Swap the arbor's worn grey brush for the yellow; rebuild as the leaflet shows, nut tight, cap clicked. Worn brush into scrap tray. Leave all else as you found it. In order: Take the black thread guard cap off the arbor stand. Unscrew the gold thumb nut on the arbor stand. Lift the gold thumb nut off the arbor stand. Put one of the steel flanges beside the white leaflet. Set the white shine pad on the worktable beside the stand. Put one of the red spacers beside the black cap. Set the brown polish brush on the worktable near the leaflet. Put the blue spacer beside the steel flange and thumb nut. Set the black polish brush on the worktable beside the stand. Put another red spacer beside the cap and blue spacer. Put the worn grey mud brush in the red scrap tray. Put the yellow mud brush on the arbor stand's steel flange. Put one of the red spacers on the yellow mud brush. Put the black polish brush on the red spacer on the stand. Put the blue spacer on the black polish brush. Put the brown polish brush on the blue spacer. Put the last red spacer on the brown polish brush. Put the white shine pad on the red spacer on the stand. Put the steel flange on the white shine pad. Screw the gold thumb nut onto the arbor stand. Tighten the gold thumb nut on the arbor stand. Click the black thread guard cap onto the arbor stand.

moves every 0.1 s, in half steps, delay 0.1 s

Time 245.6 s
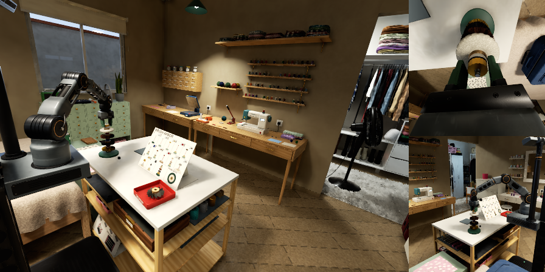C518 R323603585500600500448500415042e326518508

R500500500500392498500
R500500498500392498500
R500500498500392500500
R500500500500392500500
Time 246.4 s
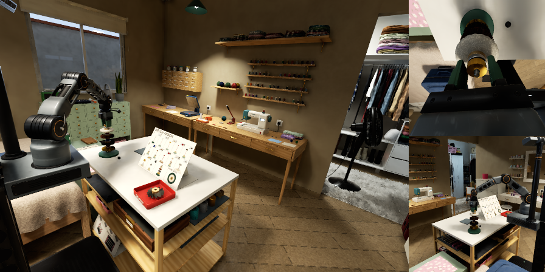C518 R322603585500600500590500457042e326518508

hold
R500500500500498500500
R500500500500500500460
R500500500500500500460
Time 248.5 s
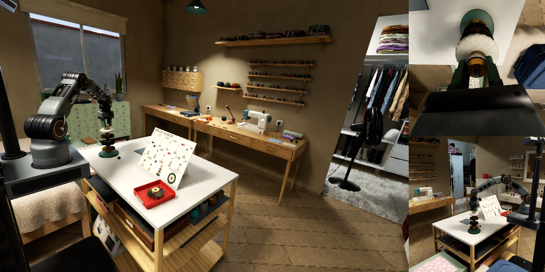C518 R322603585500600499442500419035e326518508

R502498502502608500500
R502498502502608500500
R502498502502608500500
R502498502502608500500
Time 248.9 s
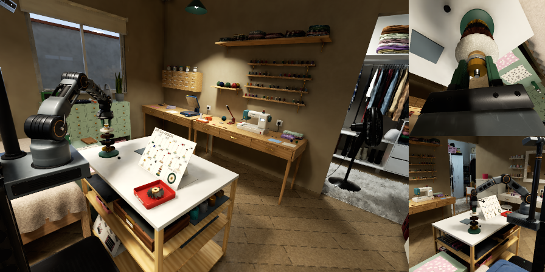C518 R322603585500600499401500488035e326518508

R502498502502608500500
R502498502502608500500
R502498502502610500500
R502498502502610500500
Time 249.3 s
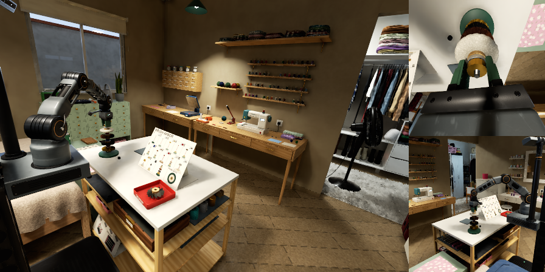C518 R322603585500600499425501566035e326518508

R502498502502608500500
R504498502502608500500
R504498500502608500500
R504498500502608500500
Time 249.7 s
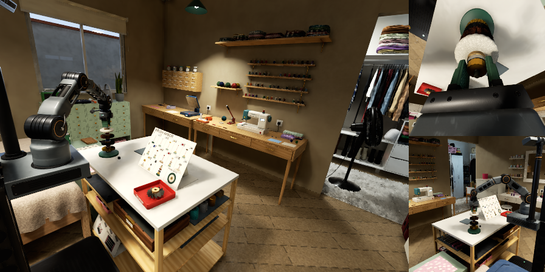C518 R322603585500600499499501600035e326518508

R504498500502608500500
R504498500502608500500
R504498500502608500500
R502498500500602500500
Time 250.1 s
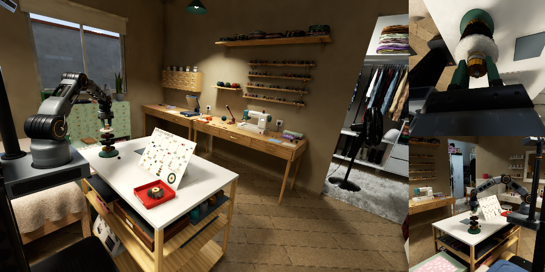C518 R322603585500600500573501568035e326518508

R502498500500562500500
R502498500500520500500
hold
hold
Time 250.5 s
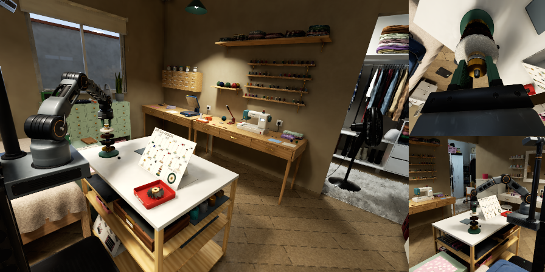C518 R322603585500600500597500526035e326518508

R502498500500500500510
R502498500500500500507
hold
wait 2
R502500498
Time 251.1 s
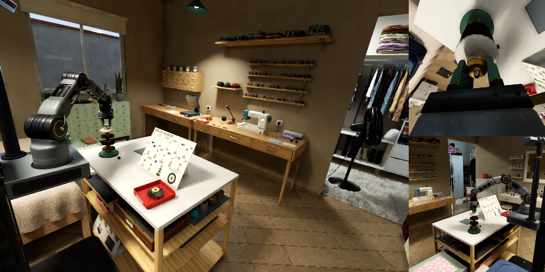C518 R322603586500600500597500525041e326518508

R500502498500492500500
R498500500500452500500
R498500500500412500500
R500500500500396498500
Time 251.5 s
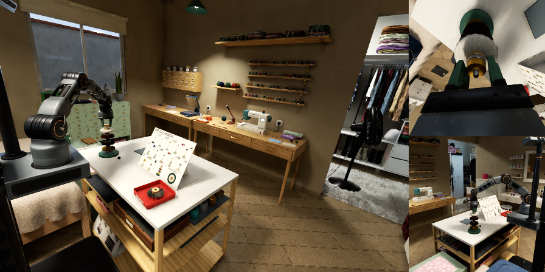C518 R322603585500600500591500541042e326518508

R500500500500392498500
R500500500500392500500
R502500500500392500500
R502500498500392500500
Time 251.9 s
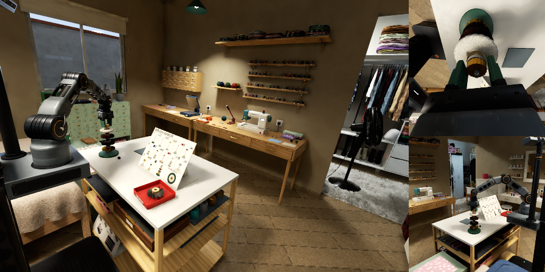C518 R322603585500600500533500595042e326518508

R500500498500392500500
R500500500500392500500
R500500500498392498500
R502500500498392498500
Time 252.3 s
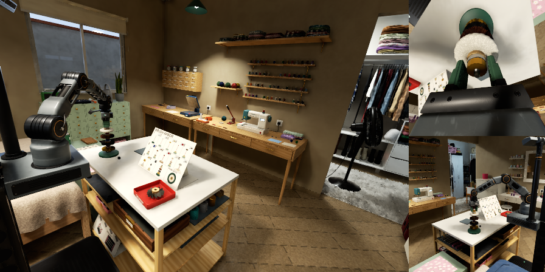C518 R322603585500600500452500588042e326518508

R500500500500392500500
R500500500500392500500
R500498500500392500500
R500498500500392500500
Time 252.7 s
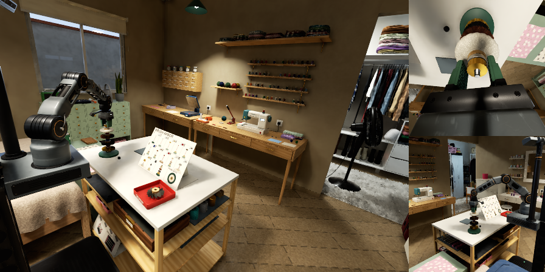C518 R323603585500600500403500523042e326518508

R500500500500392500500
R500500500500392500500
R500500500500392498500
R500500500500392498500
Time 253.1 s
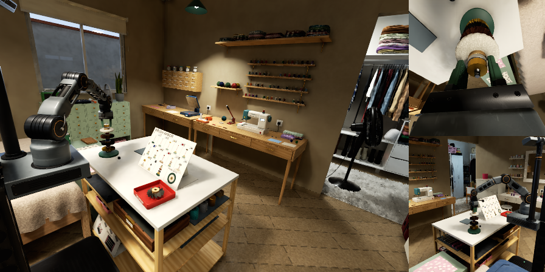C518 R322603585500600500418500443042e326518508

R500500500500392500500
R500500500500392500500
R502500500500392500500
R500500498500392498500
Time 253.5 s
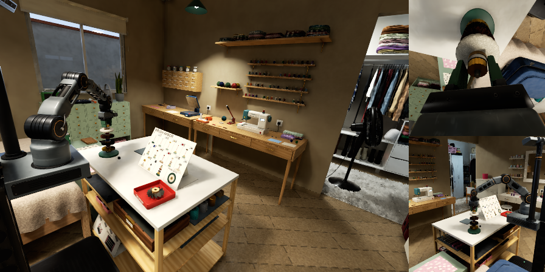C518 R322603585500600500487500401042e326518508

R500500500500392498500
R500498500500392500500
R500500500500392500500
R500500500500392500500
